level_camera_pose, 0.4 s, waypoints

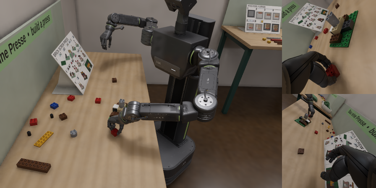R -197 536 1352, 0 100 0, -47 0 -88, 34, tips 13 16 105, 20 62 105, 6 63 105, -8 34 55, -18 32 50. L -72 718 721, -14 98 -14, 71 0 -70, 26, tips 13 -20 104, 20 -58 105, 6 -58 105, -8 -34 53, -18 -33 48. Base. Camera 737, 4 56 83, 100 -8 0
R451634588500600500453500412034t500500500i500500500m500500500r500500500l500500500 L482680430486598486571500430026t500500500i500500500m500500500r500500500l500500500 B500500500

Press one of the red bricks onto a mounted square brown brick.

R451634588500600500453500412035 L482673433487598486574500432011t503467486i498517495m499517493r500500498l500500498
